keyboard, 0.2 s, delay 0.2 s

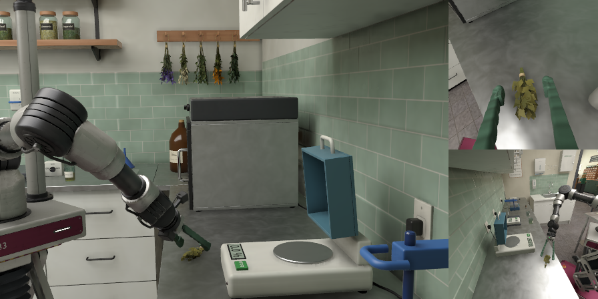R -98 442 1250, 32 63 70, 91 0 -41, 71. Camera 484, 0 13 99, 100 2 0

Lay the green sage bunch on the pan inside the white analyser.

> d1 f5 w2
